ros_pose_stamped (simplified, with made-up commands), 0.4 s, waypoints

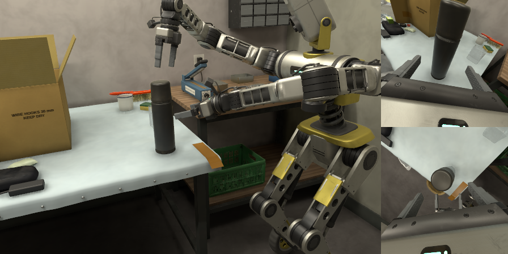R 542 -249 341, 21 -1 -98, -73 -67 -14, 110. L 508 -165 175, 54 -79 -29, -82 -57 0, 110. Camera 974 788 500, -42 -84 -34, -88 46 -5
right_pose: {position: {x: 0.5423, y: -0.2495, z: 0.3413}, orientation: {x: -0.908, y: 0.406, z: -0.097, w: 0.035}}
right_gripper: {position: 0.1097}
left_pose: {position: {x: 0.5076, y: -0.1650, z: 0.1748}, orientation: {x: 0.711, y: -0.375, z: 0.528, w: 0.275}}
left_gripper: {position: 0.1100}

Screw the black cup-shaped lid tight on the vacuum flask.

finished: true
